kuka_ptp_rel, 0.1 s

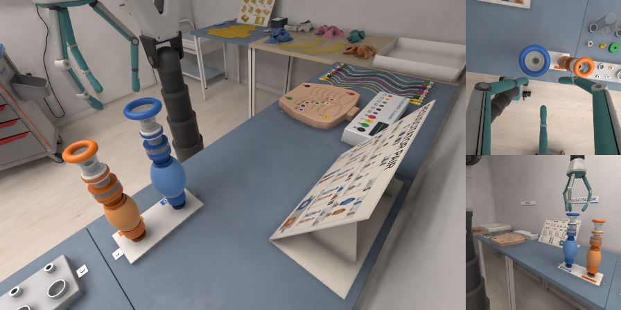R joints 84 81 -69 114 -85 104 -33, 384 -362 358, 0 0 -100, -39 -92 0, 78, tips 0 -46 199, 39 22 199, -39 23 199. Torso joints 475. Base. Camera 844 -484 540, -54 52 -67, 73 68 -6

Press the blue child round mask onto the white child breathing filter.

PTP_REL {A1 -0.36, A2 2.43, A3 0.26, A4 1.51, A5 0.54, A6 -0.41, A7 -0.83}
GRIP(78.3)
